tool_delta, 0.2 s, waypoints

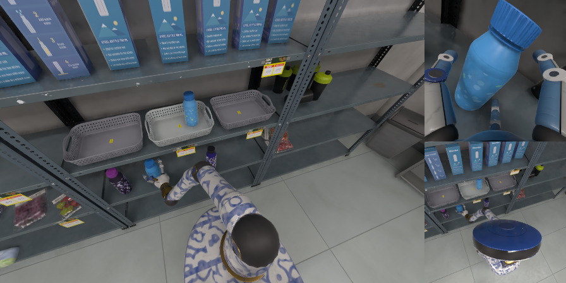R -358 914 553, -55 16 82, 83 1 56, 141, tips 0 -79 147, 68 39 147, -68 39 147. Base. Camera 1015, 0 75 66, 100 0 0

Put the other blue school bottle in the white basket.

R501499506500500500499t500501500m500500500
